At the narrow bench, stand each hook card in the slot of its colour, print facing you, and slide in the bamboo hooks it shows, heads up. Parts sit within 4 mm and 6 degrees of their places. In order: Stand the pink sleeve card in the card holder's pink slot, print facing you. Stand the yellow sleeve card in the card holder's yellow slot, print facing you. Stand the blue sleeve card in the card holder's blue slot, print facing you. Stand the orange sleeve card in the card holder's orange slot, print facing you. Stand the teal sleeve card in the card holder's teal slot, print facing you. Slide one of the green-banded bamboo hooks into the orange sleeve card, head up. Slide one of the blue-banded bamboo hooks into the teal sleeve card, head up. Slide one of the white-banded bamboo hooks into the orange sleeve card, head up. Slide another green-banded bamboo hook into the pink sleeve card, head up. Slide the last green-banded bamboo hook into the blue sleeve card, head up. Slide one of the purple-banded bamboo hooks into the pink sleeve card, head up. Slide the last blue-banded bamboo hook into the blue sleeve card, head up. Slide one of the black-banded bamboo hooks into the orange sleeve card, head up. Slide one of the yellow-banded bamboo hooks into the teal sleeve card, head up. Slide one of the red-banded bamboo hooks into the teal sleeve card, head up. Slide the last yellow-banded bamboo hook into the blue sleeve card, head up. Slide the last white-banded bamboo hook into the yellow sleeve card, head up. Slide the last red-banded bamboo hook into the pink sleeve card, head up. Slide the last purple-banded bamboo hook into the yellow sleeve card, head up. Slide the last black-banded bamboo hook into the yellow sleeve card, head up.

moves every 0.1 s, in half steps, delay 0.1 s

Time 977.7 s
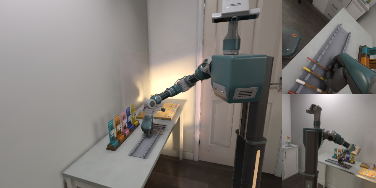C515 R509651537511595529461531413000t518536607i519554608m506544574r491541566l478539559e580573579

Rt500503500
Rt500499499i500499499
Rt500500499m500500499r500500499
Ri500499499m500500498l501500499
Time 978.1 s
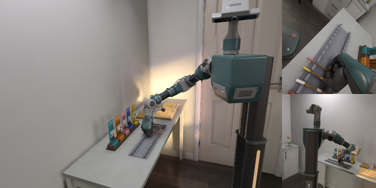C515 R509651537511595529461531413000t517536606i519553608m506543574r491541565l478539559e580573579

Rt500502499i500497499r500500498
Rm500500498l500500498
hold
R500496498m500500499r499500499
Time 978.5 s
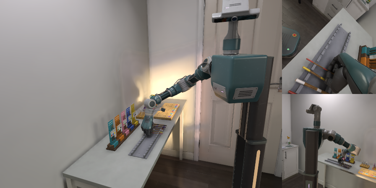C515 R509651537511595529461531413000t517536606i519552608m506543571r491540564l479539557e580573579

R500488498m500500499r499500499
R502476498l501501499
R502468498m500500499
R502462498
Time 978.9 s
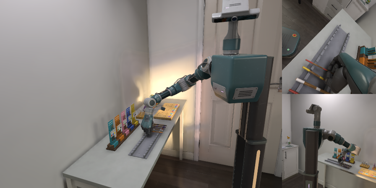C515 R509646537511595529461531413000t517536606i519552608m506544570r490540563l479540556e580571580

R495456495501500506500
R484450488502496517500
R470444479505490532500
R456438470506484548500
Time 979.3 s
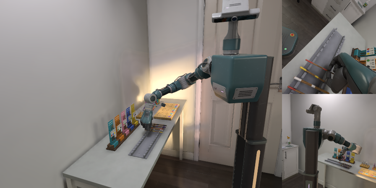C515 R504636534495595531461527412000t517536606i519552608m506544570r490540563l479540556e581568583

R447438462507480559500
R444438457506480565500
R441440452506482567500
R439442450506482567500
